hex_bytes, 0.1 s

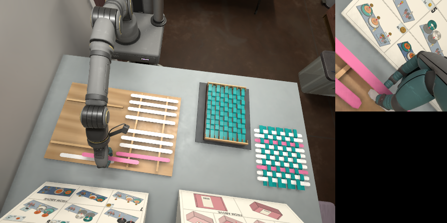R -187 631 30, 0 100 1, -14 1 -99, 7, tips 13 24 105, 13 50 105, 5 37 61. Base. Camera 690, 4 94 33, 100 -5 0

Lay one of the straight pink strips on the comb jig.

8A37207CA80F7FA800F05800800800800800800800800800800800800
